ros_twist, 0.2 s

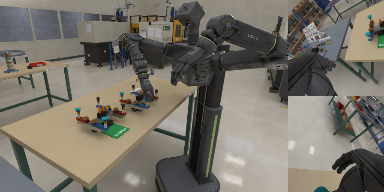R 347 86 133, 0 -2 -100, -16 99 -2, 45, tips 12 10 105, 20 68 105, 5 69 105, -8 34 55, -18 33 50. L 316 472 349, 0 0 -100, -100 0 0, 81, tips 13 10 103, 18 -89 104, 3 -89 105, -11 -90 102, -24 -88 86. Base. Camera 603 1023 521, -22 -91 -36, -97 24 0

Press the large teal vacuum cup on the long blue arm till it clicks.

right_twist: {linear: {x: 0.000, y: -0.074, z: 0.074}, angular: {x: 0.01, y: 0.01, z: -0.04}}
right_gripper: {position: 0.035}
right_thumb: {thumb_x: 0.002, thumb_y: 0.043, thumb_z: -0.002}
right_index: {index_x: -0.002, index_y: -0.021, index_z: 0.000}
right_middle: {middle_x: 0.000, middle_y: -0.019, middle_z: -0.005}
right_ring: {ring_x: 0.000, ring_y: 0.000, ring_z: 0.000}
right_little: {little_x: 0.000, little_y: 0.000, little_z: -0.005}
left_twist: {linear: {x: 0.006, y: 0.001, z: -0.002}, angular: {x: 0.00, y: 0.00, z: 0.00}}
left_gripper: {position: 0.081}
left_thumb: {thumb_x: 0.000, thumb_y: 0.000, thumb_z: 0.000}
left_index: {index_x: 0.000, index_y: 0.000, index_z: 0.000}
left_middle: {middle_x: 0.000, middle_y: 0.000, middle_z: 0.000}
left_ring: {ring_x: 0.000, ring_y: 0.000, ring_z: 0.000}
left_little: {little_x: 0.000, little_y: 0.000, little_z: 0.000}
cmd_vel: {linear: {x: 0.000, y: 0.000}, angular: {z: 0.00}}
